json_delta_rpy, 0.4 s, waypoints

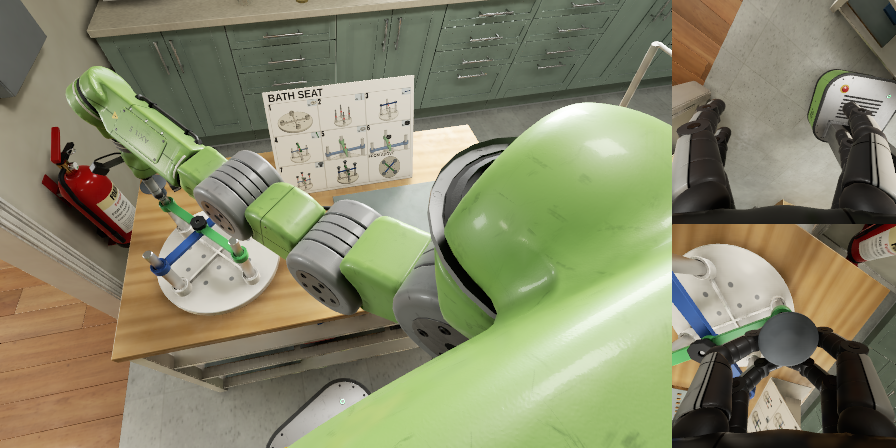R 705 -50 1047, 10 0 -99, 99 -4 10, 26, tips 18 -18 147, 18 23 146, -18 6 142, -18 -6 141. L 173 461 735, 0 0 -100, 14 -99 0, 126, tips 18 74 147, 18 -74 147, -18 -74 147, -18 74 147. Base. Head -40 57. Camera 87 -44 1633, 41 -35 -84, -64 -76 0

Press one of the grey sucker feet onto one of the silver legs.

{"right": {"position": {"x": -0.2, "y": 0.1, "z": -1.0}, "rotation": {"roll": 0.0, "pitch": 0.1, "yaw": 0.1}, "grip": 0.32, "thumb": {"thumb_x": 0.0, "thumb_y": -9.4, "thumb_z": -0.2}, "index": {"index_x": 0.0, "index_y": 9.4, "index_z": 0.1}, "middle": {"middle_x": 0.0, "middle_y": 14.2, "middle_z": 3.1}, "ring": {"ring_x": 0.0, "ring_y": -14.2, "ring_z": 3.1}}, "left": {"position": {"x": 0.2, "y": 0.0, "z": -0.1}, "rotation": {"roll": 0.1, "pitch": 0.0, "yaw": 0.0}}, "base": {"forward": 0.0, "left": 0.1, "turn_left": 0.0}}
